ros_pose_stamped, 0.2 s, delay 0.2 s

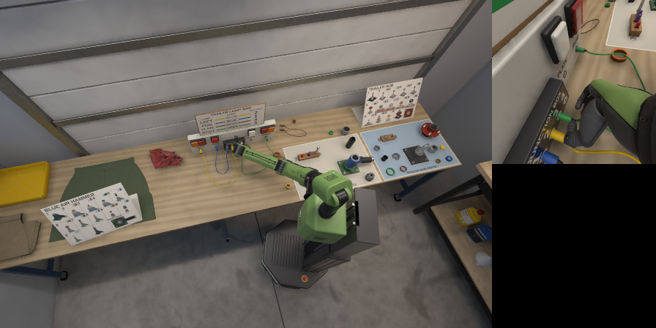R 526 -516 55, 55 -31 -77, -82 -39 -43, 17, tips 17 25 106, 17 69 108, 6 44 75, -10 40 66. Base. Camera 339 382 1600, 7 -45 -89, -99 -15 0
pose: {position: {x: 0.5256, y: -0.5156, z: 0.0545}, orientation: {x: -0.763, y: 0.552, z: -0.335, w: 0.038}}
gripper: {position: 0.0167}
thumb: {thumb_x: 0.0171, thumb_y: 0.0247, thumb_z: 0.1064}
index: {index_x: 0.0170, index_y: 0.0690, index_z: 0.1077}
middle: {middle_x: 0.0064, middle_y: 0.0437, middle_z: 0.0754}
ring: {ring_x: -0.0100, ring_y: 0.0400, ring_z: 0.0657}
base: {forward: 0.0000, left: 0.0000, turn_left: 0.000}

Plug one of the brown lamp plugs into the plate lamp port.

pose: {position: {x: 0.5133, y: -0.4942, z: 0.0626}, orientation: {x: -0.786, y: 0.495, z: -0.367, w: 0.046}}
gripper: {position: 0.0170}
thumb: {thumb_x: 0.0170, thumb_y: 0.0246, thumb_z: 0.1067}
index: {index_x: 0.0167, index_y: 0.0693, index_z: 0.1076}
middle: {middle_x: 0.0063, middle_y: 0.0436, middle_z: 0.0752}
ring: {ring_x: -0.0100, ring_y: 0.0401, ring_z: 0.0652}
